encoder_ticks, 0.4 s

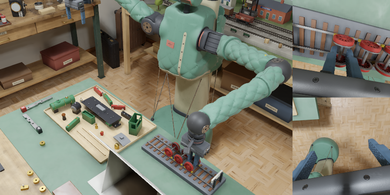R joints -5 118 29 115 -55 96 -145, 559 -448 330, 0 0 -100, 0 -100 0, 110. L joints 115 57 -119 80 -75 84 12, 864 551 69, 0 0 -100, -12 -99 0, 20. Torso joints 469. Base. Camera 1679 924 1047, -64 -49 -60, -61 79 1
1986,3395,2374,3353,1421,3140,402,110,3358,2692,689,2953,1190,3006,2183,20,469,0,0,2048

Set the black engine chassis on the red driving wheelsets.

1986,3395,2374,3353,1422,3140,401,110,3404,2657,692,2989,1220,3037,2366,20,469,0,0,2048
